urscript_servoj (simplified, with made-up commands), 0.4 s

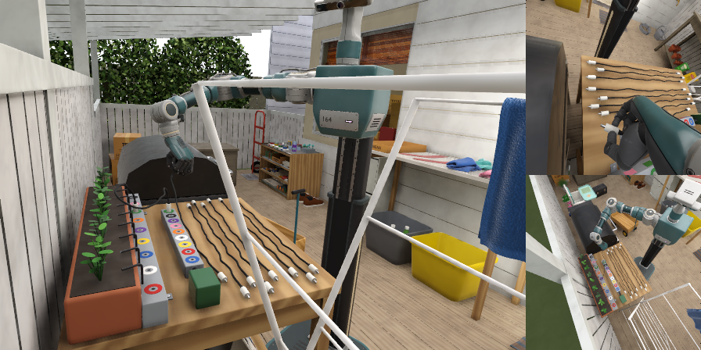R joints 80 84 -97 95 104 -80 -109, 384 -447 123, 12 -32 -94, -43 84 -34, 2, tips 18 34 106, 18 57 108, 7 45 62, -10 43 56, -22 42 50. Torso joints 811. Base. Camera 1053 484 421, -76 -61 -25, -64 77 6
servoj([1.3908, 1.4640, -1.6925, 1.6506, 1.8083, -1.3993, -1.9005])
rq_move(250)
set_thumb([0.018, 0.034, 0.106])
set_index([0.018, 0.057, 0.108])
set_middle([0.007, 0.045, 0.062])
set_ring([-0.010, 0.043, 0.056])
set_little([-0.022, 0.042, 0.050])
set_torso([0.811])
set_base([0.000, 0.000, 0.0000])

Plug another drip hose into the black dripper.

servoj([1.4079, 1.6240, -1.6458, 1.8149, 1.7630, -1.1785, -1.7277])
rq_move(255)
set_thumb([0.018, 0.039, 0.103])
set_index([0.019, 0.051, 0.105])
set_middle([0.007, 0.044, 0.063])
set_base([0.000, 0.000, 0.0001])
